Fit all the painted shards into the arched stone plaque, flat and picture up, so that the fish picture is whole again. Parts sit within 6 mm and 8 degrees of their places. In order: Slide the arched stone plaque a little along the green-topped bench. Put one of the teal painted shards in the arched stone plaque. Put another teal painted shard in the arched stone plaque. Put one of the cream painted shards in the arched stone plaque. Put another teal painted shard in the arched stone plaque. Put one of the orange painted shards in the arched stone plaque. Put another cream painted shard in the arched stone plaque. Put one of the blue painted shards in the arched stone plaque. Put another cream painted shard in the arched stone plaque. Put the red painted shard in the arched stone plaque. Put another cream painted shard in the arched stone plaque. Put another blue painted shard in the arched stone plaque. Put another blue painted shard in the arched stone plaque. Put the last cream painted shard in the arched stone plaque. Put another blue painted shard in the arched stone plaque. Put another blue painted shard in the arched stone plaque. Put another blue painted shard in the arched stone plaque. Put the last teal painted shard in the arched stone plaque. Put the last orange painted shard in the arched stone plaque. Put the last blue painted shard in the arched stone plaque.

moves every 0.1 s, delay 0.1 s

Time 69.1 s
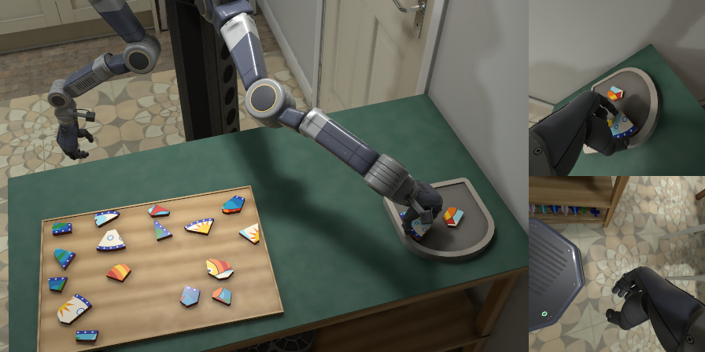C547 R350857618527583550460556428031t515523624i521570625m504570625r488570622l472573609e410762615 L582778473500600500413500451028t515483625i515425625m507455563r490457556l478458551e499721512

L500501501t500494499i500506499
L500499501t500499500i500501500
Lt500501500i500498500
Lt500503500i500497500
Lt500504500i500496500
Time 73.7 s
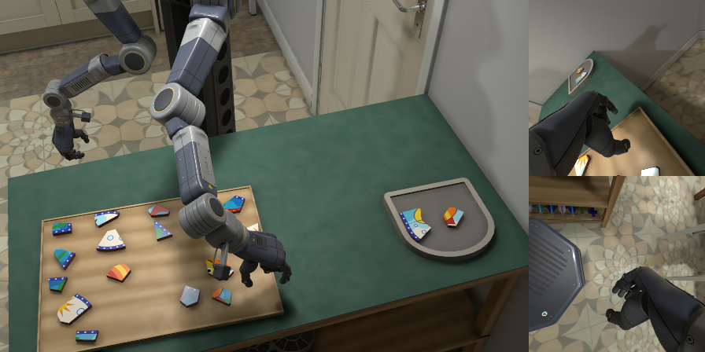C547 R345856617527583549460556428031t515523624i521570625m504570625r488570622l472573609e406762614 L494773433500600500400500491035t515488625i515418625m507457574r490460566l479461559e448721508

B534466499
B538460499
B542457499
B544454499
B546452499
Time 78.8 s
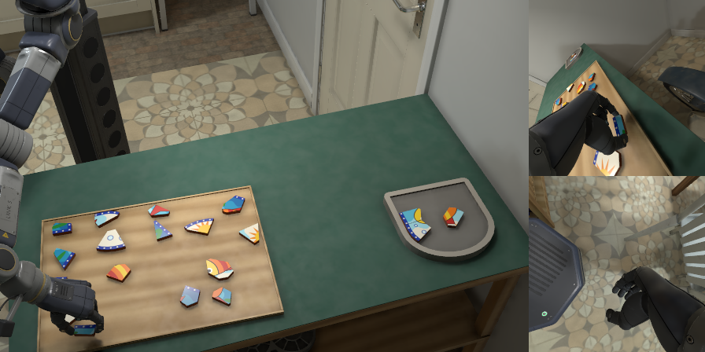C547 R259857594527583549459556428031t515523624i521570625m504570625r488570622l472573609e319762591 L406776409500600500400500492022t515479624i515427626m507457565r490459557l479460552e362722484

L526489516500512501500m500499501l500499501
L538493523500518501500r500499501e486519514
L548496528500522500500t500493499i500506499r500500501e491519513
L553498531500524499500t500491499i500507499e499518510
L555498532500525499500t500490499i500508499m500500499r500500499l500500499e508514505
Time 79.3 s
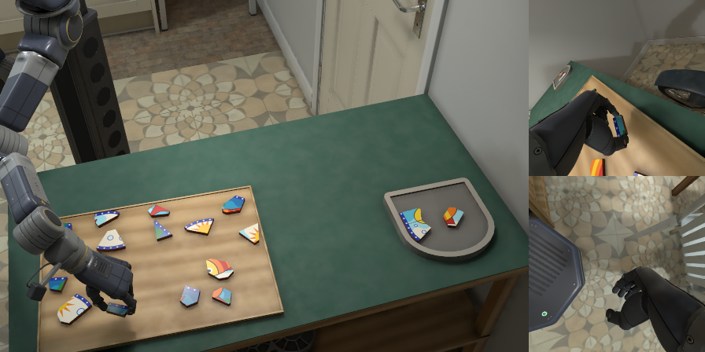C547 R259857594527583549459556428031t515523624i521570625m504570625r488570622l472573609e319762591 L425772419499600500403499522024t515480624i515427625m507455565r490458558l478459553e356729490

L555498532500526499500t500490498i501509498r500499498e516508500
L555499532500526499500t501489498i502511498m500500498
L554499532500525499500i502512498l500499499
L554499531500525500500
L554499531500526500500
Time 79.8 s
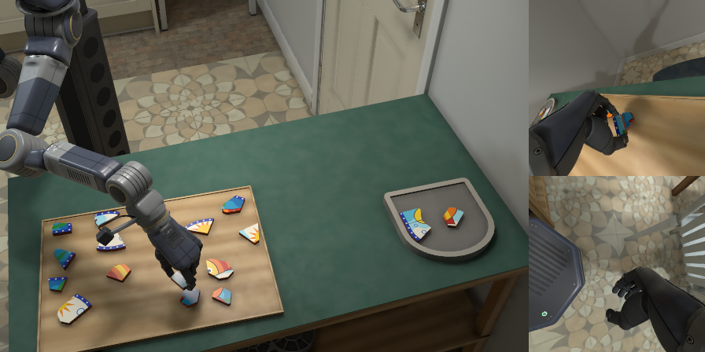C547 R259857594527583549460556428031t515523624i521570625m504570625r488570622l472573609e319762591 L454771436500600500423499564023t515479624i515427625m507455563r490457556l478458551e366734489

L553500531500526500500
L553501530500526499500e562491500
L550501529500525499500e562487504
L545501527499522500500
L533501521499516500500
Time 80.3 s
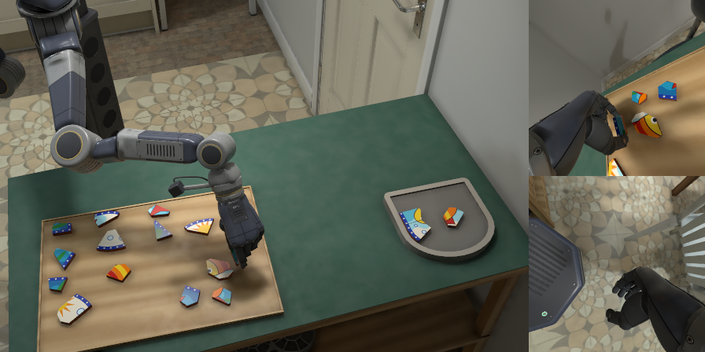C547 R259857594527583549459556428031t515523624i521570625m504570625r488570622l472573609e319762591 L483773451500600501460499592023t515479624i515427626m507455563r490457556l478458551e398730488

L521502514500510499500
L510501507500505499500
Lt501490498i501510498r500500499
Lt500494499i500506499
Lt500495499i500505499m500500501r500501501l501501501
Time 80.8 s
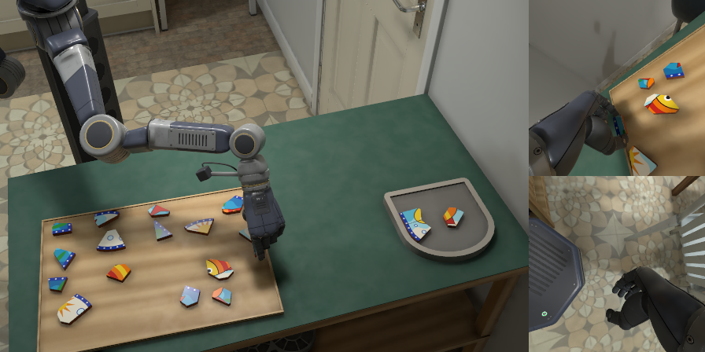C547 R259857594527583549460556428031t515523624i521570625m504570625r488570622l472573609e319762591 L491773456500600501473499596023t516479624i515427626m507455563r490457556l478458551e412727493

Lm500500502r500501502l501501502
Lm500500503r500501503
Ll500501502
B497503500
B492508500
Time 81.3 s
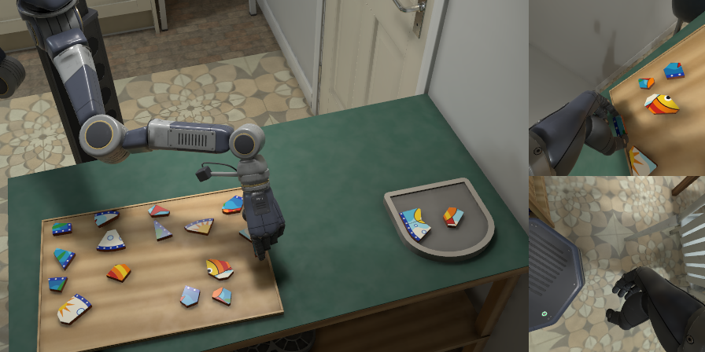C547 R259857594527583549460556428031t515523624i521570625m504570625r488570622l472573609e319762591 L491773456500600501473499596023t515480624i515427625m507455566r490458559l478459553e412727493

B486514500
B481520501
B475526501
B470531501
B466535500
